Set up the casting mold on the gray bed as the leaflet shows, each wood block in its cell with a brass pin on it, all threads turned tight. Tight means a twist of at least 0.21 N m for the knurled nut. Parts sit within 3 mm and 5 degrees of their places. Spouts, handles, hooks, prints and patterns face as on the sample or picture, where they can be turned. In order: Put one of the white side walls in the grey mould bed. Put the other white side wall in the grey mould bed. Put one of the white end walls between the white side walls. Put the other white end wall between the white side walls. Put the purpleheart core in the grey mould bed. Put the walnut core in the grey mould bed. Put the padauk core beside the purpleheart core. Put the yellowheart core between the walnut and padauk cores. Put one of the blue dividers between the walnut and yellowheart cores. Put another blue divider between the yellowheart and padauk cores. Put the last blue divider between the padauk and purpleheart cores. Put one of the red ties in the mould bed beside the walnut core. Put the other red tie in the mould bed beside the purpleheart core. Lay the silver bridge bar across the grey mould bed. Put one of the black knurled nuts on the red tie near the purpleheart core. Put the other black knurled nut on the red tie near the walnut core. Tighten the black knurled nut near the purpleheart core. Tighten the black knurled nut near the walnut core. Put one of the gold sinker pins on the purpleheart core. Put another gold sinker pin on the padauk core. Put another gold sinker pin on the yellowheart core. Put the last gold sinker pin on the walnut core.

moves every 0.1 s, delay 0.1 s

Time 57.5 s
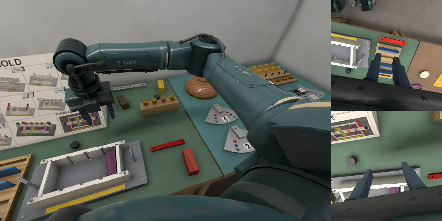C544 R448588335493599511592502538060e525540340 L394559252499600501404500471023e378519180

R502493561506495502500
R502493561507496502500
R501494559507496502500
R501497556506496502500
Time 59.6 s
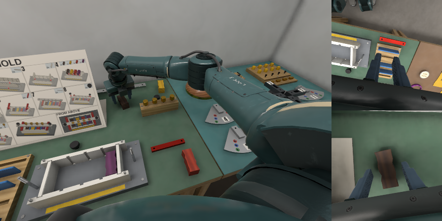C544 R449609384485595527587500550060e526550340 L394559252499600500404500471023e378519180

hold
hold
R500500500500500500460
R500500500500500500460
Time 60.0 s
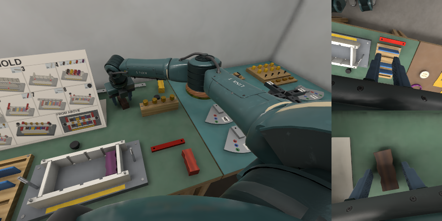C544 R449612384485595527587500550060e526551340 L394559252499600500404500471023e378519180

R500500500500500500460
R500500500500500500460
R500500500500500500460
hold
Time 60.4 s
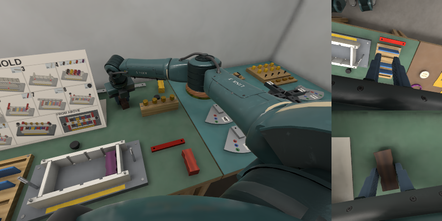C544 R449612384485595527587500550033e526551340 L394559252499600500404500471023e378519180

hold
hold
R501495496
R503489491500500501500
R506480482500500502500
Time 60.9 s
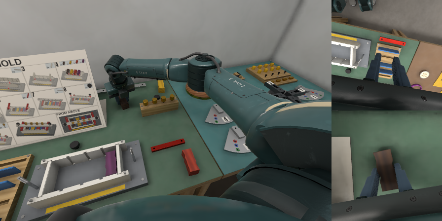C544 R449611383485595527587500550032e526551340 L394559252499600500404500471023e378519180

R508474471500500502500
R508469460501500502500
R505469453500501502500
R499472448500503501500
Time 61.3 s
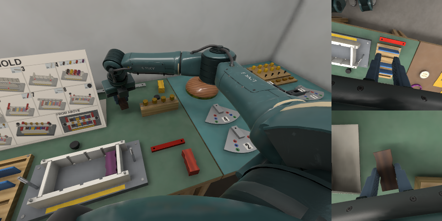C544 R452603374482594528587502550032e535546342 L394559252499600500404500471023e378519180

R492477446499505500500
R485483444499506499500
R481488444499506499500
R480492443499505499500
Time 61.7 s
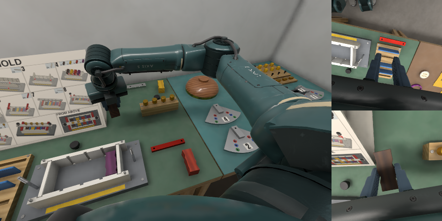C544 R450592352482594528589503545032e533541342 L394559252499600500404500471023e378519180

R479495444499505499500
R478497444499505499500
R478499445499505499500
R478500444500505499500
